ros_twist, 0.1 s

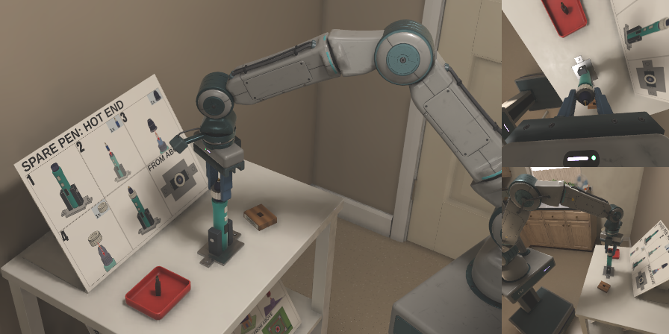R 553 323 167, 0 0 -100, 100 -6 0, 34. Camera -438 1085 1151, 61 -52 -60, -65 -76 0

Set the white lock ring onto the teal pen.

twist: {linear: {x: 0.000, y: 0.000, z: 0.000}, angular: {x: 0.00, y: 0.00, z: -0.04}}
gripper: {position: 0.024}
